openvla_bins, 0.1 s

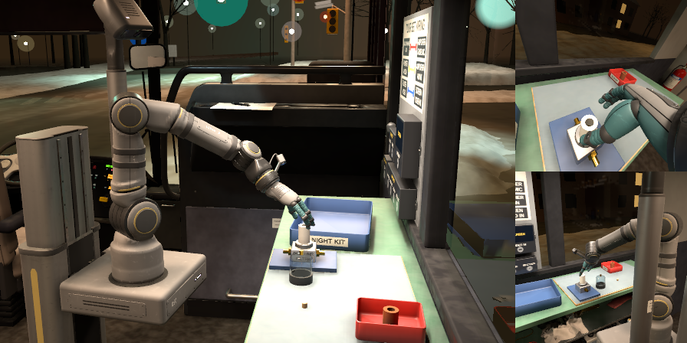R 113 122 1398, 46 79 41, 45 20 -87, 63, tips 13 2 105, 18 78 106, 4 77 105. Base. Camera 1424, 0 -97 -22

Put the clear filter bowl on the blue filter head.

128 133 118 117 106 133 223 128 128 128 128 128 128 128 128 128 128 128 128
